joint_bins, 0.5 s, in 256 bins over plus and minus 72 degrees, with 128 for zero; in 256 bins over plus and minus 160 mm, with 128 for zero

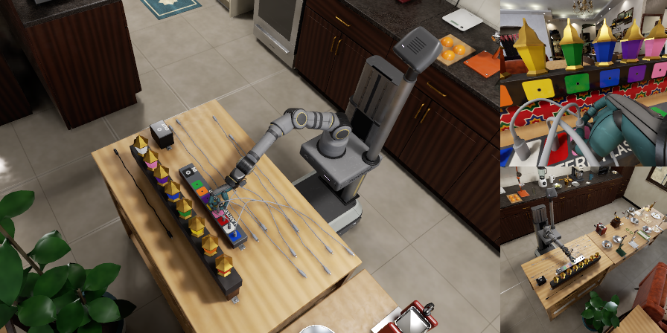R joints 23 59 45 59 -58 16 83, 762 50 61, 45 61 -65, 82 -58 2, 3, tips 15 27 91, 16 47 92, 6 38 54. Torso joints 416. Base. Camera 1178 746 1444, -38 -47 -80, -82 57 5

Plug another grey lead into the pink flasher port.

127 127 124 131 121 123 136 0 128 129 127 129 128 127 128 128 127 128 128 128 128
